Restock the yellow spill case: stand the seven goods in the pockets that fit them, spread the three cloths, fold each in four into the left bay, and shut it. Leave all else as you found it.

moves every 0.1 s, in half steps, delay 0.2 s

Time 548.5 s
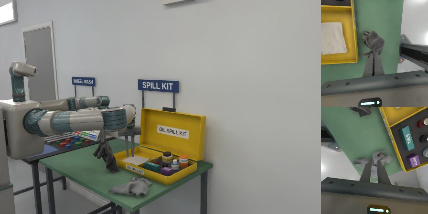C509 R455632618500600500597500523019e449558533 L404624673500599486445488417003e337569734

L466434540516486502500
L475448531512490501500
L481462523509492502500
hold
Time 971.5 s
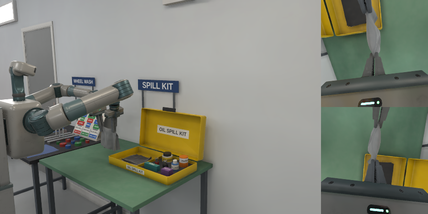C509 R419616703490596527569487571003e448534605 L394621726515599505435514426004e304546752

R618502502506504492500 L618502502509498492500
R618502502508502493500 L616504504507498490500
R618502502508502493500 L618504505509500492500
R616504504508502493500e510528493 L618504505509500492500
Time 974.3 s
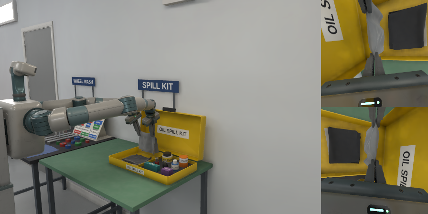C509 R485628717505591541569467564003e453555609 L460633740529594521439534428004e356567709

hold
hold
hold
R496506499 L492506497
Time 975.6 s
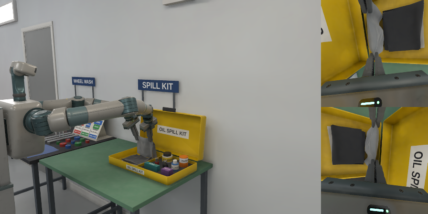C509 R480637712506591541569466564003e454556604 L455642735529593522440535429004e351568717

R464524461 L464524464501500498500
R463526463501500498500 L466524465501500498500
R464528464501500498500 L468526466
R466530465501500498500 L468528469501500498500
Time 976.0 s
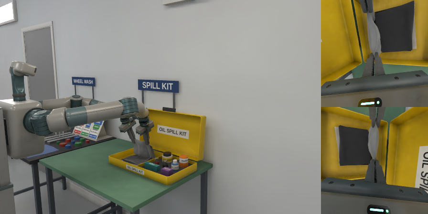C509 R474641706507590543570465563003e456555597 L450645729530593522440536429004e346567724

R468532466 L470532470e494508508
R469536467 L471534471
R468538469 L473534473
R470540470 L475534474
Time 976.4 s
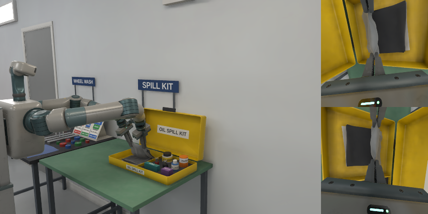C509 R469646700507590543569464563003e457556591 L445651724531592523440537429004e343567727

R471540469e503512490 L475536477
R471540469 L476534475
R473536473 L476534475
R475534474 L477530478
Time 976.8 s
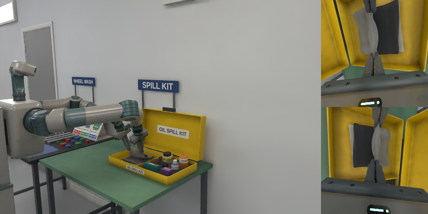C509 R465653695507590543569464563003e458558588 L442657720531592523440537429004e342569728

R475532477 L478528479
R479530477 L480524483
R478528479 L481522481
R480528480e503524490 L482520484
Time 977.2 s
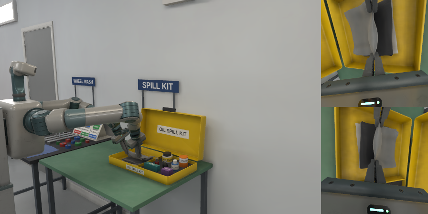C509 R461659691507590543569464563003e458560586 L438662716531592523440537429004e342571729

R480524483e504532488 L483518485e504508498
R483520485e503534485 L487514488
hold
L494504495
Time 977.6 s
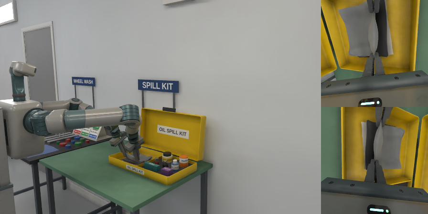C509 R458664688507590543569464563003e458563583 L436666714531592523440537429004e341573730

hold
hold
hold
hold
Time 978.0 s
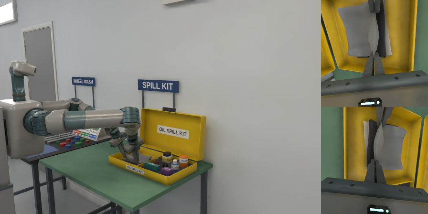C509 R458665687507590543569464563003e459566582 L435667713531592523440537429004e341573730

R498498499501500498515 L498498499500500500514
hold
hold
hold
hold
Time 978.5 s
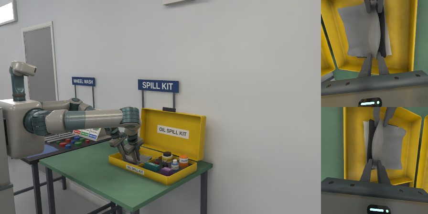C509 R458665687507590544569464563018e459566582 L435667713531592523440537429018e341573729

hold
hold
L496498499
L494498501
L493496502
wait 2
L497498500
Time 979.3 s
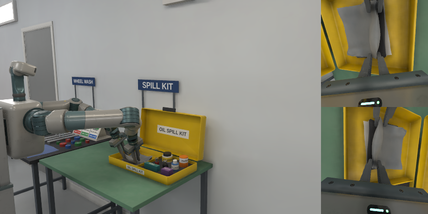C509 R458665687508590544569464563018e459566582 L435667713531592523440537429018e341573730

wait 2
R495492496 L494492495
R490484493 L490484490
R487474488 L483474485
R481468481 L480466480
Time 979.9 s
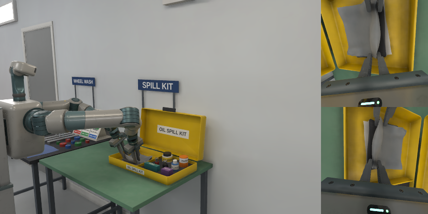C509 R458665687507590544569464563018e459566582 L435667713531592523440537429018e341573730

R477464478 L475464474
R475464474 L471464469
R473464473 L468464466
R473464473 L468462466
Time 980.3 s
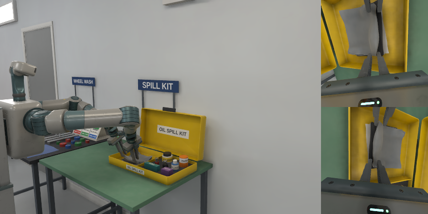C509 R456661684508590544569464562018e459564578 L432662711531592523441537429018e340569731

R473456473 L468454466
R473446475e498472476 L469446467e497460498
R475438474 L469434467
R473430475 L469426467
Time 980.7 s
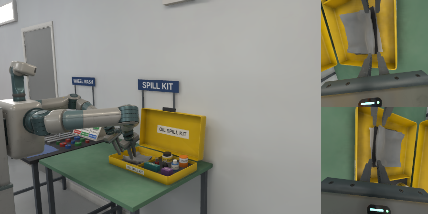C509 R452655680508589544569463562018e459562573 L428656705531592523440538429018e338565732

R476430475 L471424469
R477432478 L473430473
R480446483 L478444479
R486462489 L483460485
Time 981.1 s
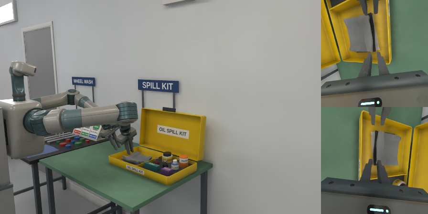C509 R448645676508589544569463562018e458557567 L423645700531592523441538429018e337556733

R490478493 L490476490
hold
hold
hold
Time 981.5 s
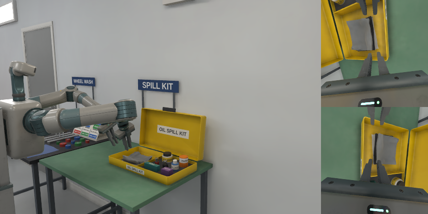C509 R446637674508590544569464562018e457554564 L420637697531592523440538429018e335551733

R497498500
hold
R499494502 L493496500
R502488501 L486494502
R509472504501500496504e497484508 L472488504499500502504
R517456507500502493500e496474505 L455482507
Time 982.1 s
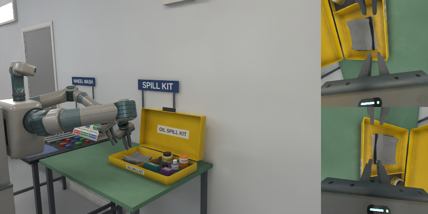C509 R446637674508590544569464563018e457554564 L420637697531592523440537429018e335551733

R526434512501502488505 L435472507498500503506
R537414514501502486500 L416466510496500502500e445466534
R546398519502502484505 L400460511495500504507
R551390522502502484500 L391456514494500505500
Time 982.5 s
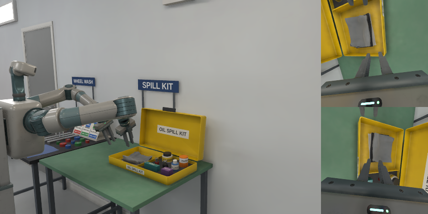C509 R449630675511589544568461562027e456550564 L413634698530593522440536429028e331548736

R555388526503504482504e489452514 L387458516495500506507
R559390528501504481500e489450519 L385460517494500508500
R564394535501502481503e489452529 L385466522496500509508
R569400541500502483500e490458534 L382472525496500509500
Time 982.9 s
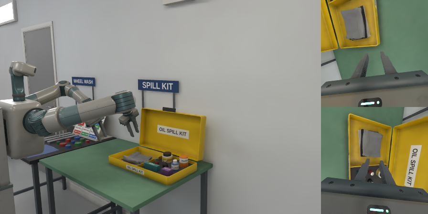C509 R458612679520587545565454560036e455544564 L396627700528594519439533428042e319542743

R574406545502502484503e491464543 L381478529496500512508
R578410550502502484500e492468548 L382482532496500512500
R580412554502502484503e491470553 L382484535496500512508
R581414555502500484500e490472557 L382486535496500512500
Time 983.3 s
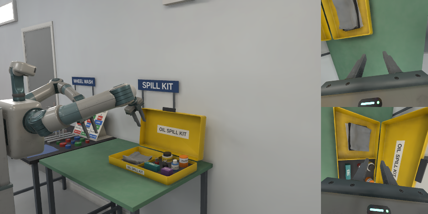C509 R470596685528585545561448560042e453536569 L377623705524596517438528427058e304538750

R578416555502500484503 L382486535496500512507
R577418554502500484500 L383488533496500512500
R570424549503502485500 L393488531496500512505
R562434543503502485500 L408490527497500510500
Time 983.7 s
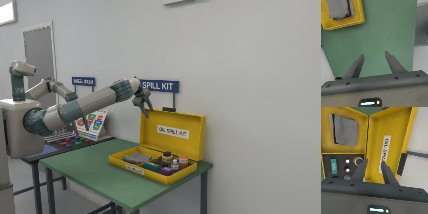C509 R484583694535582545557443559048e451531577 L358621711518597515436523427073e287536755

R548448533 L429492519498500509500
R535464520502500491500 L451494513
R522478511502500494503 L470496507499500504500
R509488504
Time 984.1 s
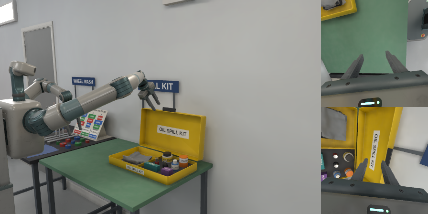C509 R494572701541579546553439559048e450528586 L344619715513598514435519427078e271537758

L493498500
hold
R498496499
hold
hold
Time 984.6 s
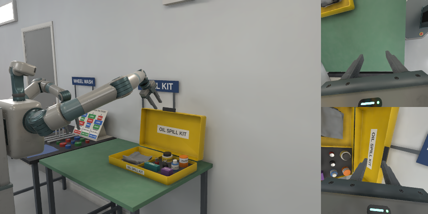C509 R496571702542578547552437558051e449528588 L342619716511598513435517426078e268537758

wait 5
R504500505
R511502513
R525508526
R539514538
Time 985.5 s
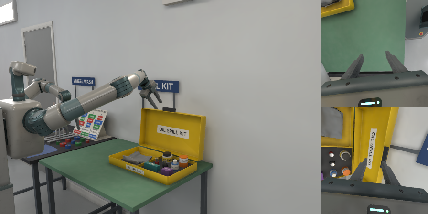C509 R497571703542578547552437558051e449528588 L342619716511598513435517426078e268537758

R550518550501500498500
R556520556
R554522552
R547522544502500497500
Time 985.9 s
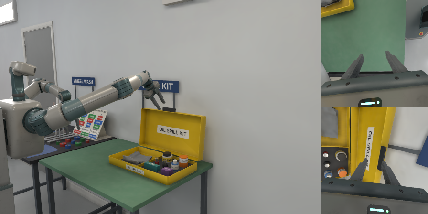C509 R503573709542578547552437558051e449530595 L342619716511598513435517426078e268537758

R536526536
R527526527502500497497 L498498496
R522530524
R519532521501502498496
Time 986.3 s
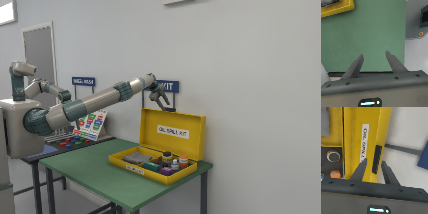C509 R511578717542577547551437558050e448535606 L342619716511598513434517426078e268537758

R517530517
R514524515500500500494
R509518512
R507512508 L498498499
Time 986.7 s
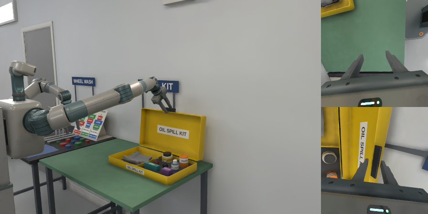C509 R515583721543577547551436557038e448539612 L342619716511598513435517426078e268537758

R503508502
hold
hold
hold
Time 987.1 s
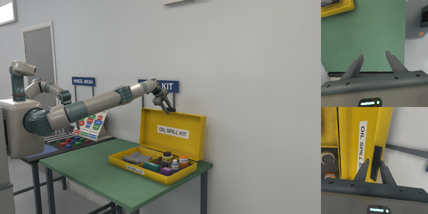C509 R516585722543577547551436558038e447541615 L342619716511598513434517426078e268537758

hold
hold
R497498498
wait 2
R495496494500500500497
R491496488e498492496
R486494482e500488483
R479492475e505486474
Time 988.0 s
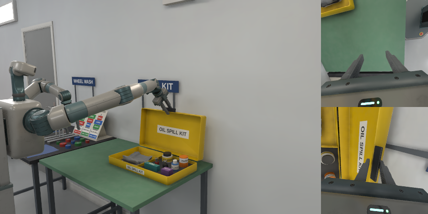C509 R516586722543577547551436558035e448542614 L342619716511598513435517426078e268537758

R469492467
R464492461500500500497
R457492454
R454494448
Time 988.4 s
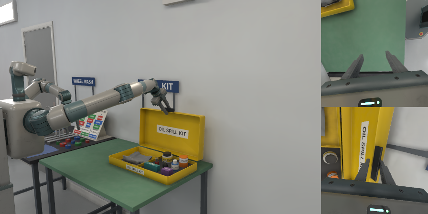C509 R513585718543577547551436557032e448538609 L342619716511598513435517426078e268537758

R450496446
R452498444500500500495
R452500444
R450504446
